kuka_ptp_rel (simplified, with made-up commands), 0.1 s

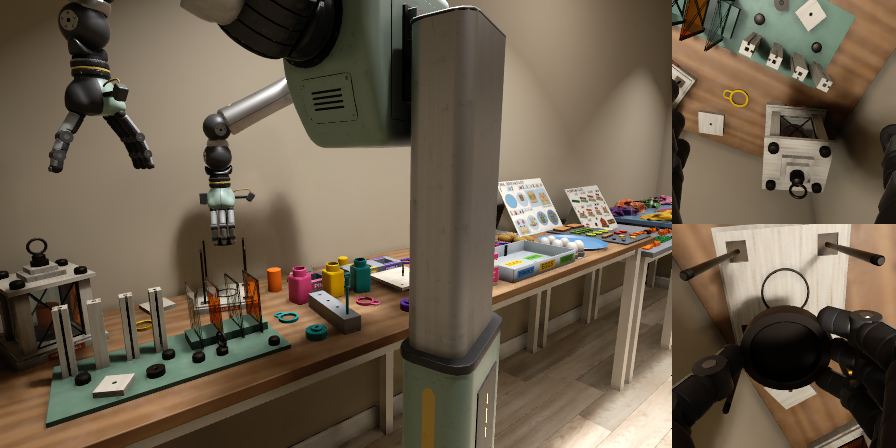R joints 94 7 -122 73 -60 13 16, 586 -52 193, -1 0 -100, -79 62 0, 53, tips 0 -35 145, 23 30 146, 0 36 147, -23 28 146. L joints 135 54 -127 120 -79 22 61, 452 304 420, -1 0 -100, 0 100 0, 126, tips 0 76 145, 23 -74 147, 0 -74 147, -23 -74 147. Torso joints 928. Base. Camera -316 624 426, 58 -79 -18, -81 -59 -2

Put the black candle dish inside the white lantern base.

R: PTP_REL {A1 -2.25, A2 -1.00, A3 -0.82, A4 -2.63, A5 1.24, A6 -0.43, A7 -0.94}
R: GRIP(38.5)
